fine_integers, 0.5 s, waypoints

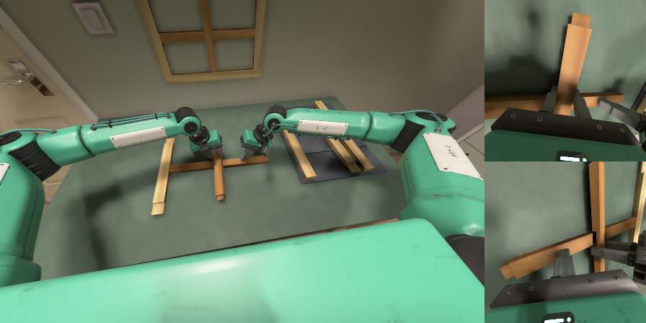R 529 -78 833, 0 49 -87, -1 87 49, 0. L 555 25 823, 1 -35 -94, -2 -94 35, 31. Base. Head -9 53. Camera 126 -11 1345, 60 -9 -80, -15 -99 0
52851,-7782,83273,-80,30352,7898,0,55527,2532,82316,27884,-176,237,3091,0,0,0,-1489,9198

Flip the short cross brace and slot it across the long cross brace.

52806,-7783,82399,-92,30428,7786,0,56179,2772,81928,27961,-177,287,2093,-2,6,1,-1483,9198
